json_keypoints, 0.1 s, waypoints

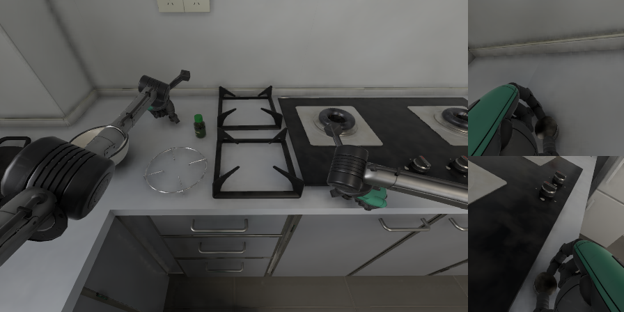R 457 -294 -3, 25 0 -97, 6 -100 1, 15, tips 17 26 107, 17 67 107, 6 45 63, -10 43 56, -22 42 51. L 795 229 -3, 17 -20 -96, -78 -63 -1, 14, tips 17 -27 106, 17 -66 108, 6 -45 62, -10 -42 56, -22 -42 51. Base. Head 0 35. Camera 170 0 432, 70 0 -71, 0 -100 0
{"right": {"points": [427.2, -293.8, 113.1, 456.3, -276.3, -3.3, 458.3, -310.8, -2.9], "thumb": [17.1, 26.2, 106.7], "index": [17.4, 67.0, 107.5], "middle": [6.4, 44.6, 63.1], "ring": [-10.0, 43.2, 55.8], "little": [-21.8, 42.1, 50.9]}, "left": {"points": [774.2, 252.5, 113.0, 781.9, 217.9, -2.9, 808.1, 239.3, -2.6], "thumb": [17.3, -26.7, 106.4], "index": [17.3, -66.2, 107.6], "middle": [6.2, -44.8, 62.3], "ring": [-9.7, -42.2, 56.2], "little": [-21.9, -41.9, 51.3]}, "base": [0.0, 0.0, 0.000], "head": [0.000, 0.604]}

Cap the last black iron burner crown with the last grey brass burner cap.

{"right": {"points": [431.5, -292.7, 134.7, 461.0, -282.6, 18.4, 462.1, -302.6, 18.6], "thumb": [17.4, 34.2, 103.9], "index": [18.6, 59.4, 104.6], "middle": [6.5, 44.1, 63.5], "ring": [-10.1, 43.5, 55.6], "little": [-21.1, 41.3, 51.7]}, "left": {"points": [767.1, 251.3, 139.7, 779.6, 221.4, 23.7, 795.2, 234.0, 23.8], "thumb": [17.5, -33.1, 103.5], "index": [18.4, -59.1, 104.5], "middle": [6.2, -44.9, 62.2], "ring": [-9.8, -41.5, 56.4], "little": [-21.3, -41.1, 52.0]}, "base": [-0.1, 0.3, 0.000]}
